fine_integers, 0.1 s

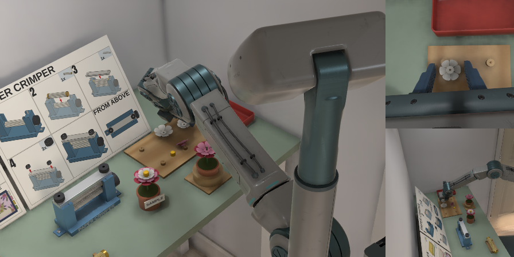R 763 -194 38, 21 -49 -85, -96 -29 -7, 49. Camera -467 574 1158, 66 -42 -62, -57 -82 -4
76259,-19384,3779,22116,-16793,6956,4886

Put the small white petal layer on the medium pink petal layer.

76309,-19292,3065,22121,-16795,6959,4886
